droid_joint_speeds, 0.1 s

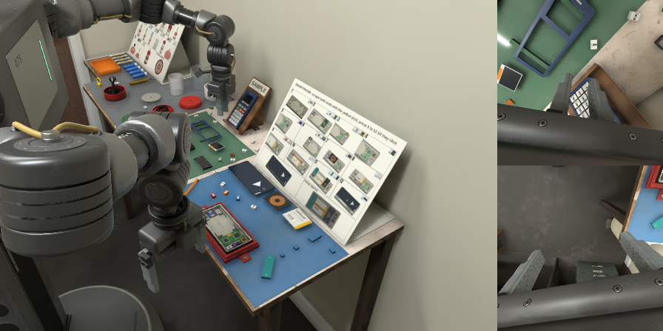R joints 110 51 -121 131 -70 0 -146, 400 -329 179, 0 0 -100, 73 68 0, 110. L joints 82 48 -100 75 -73 0 80, 552 445 72, 0 -1 -100, 61 80 -1, 23. Torso joints 784. Base. Camera 457 -862 797, 11 80 -60, 99 -14 0

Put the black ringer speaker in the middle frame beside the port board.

[0.00, 0.00, 0.00, 0.00, 0.00, 0.00, 0.00, 0.00, 0.07, -0.01, -0.20, -0.55, 0.08, 0.20, 0.76, 0.79, 0.000, 0.000, 0.000, 0.00]
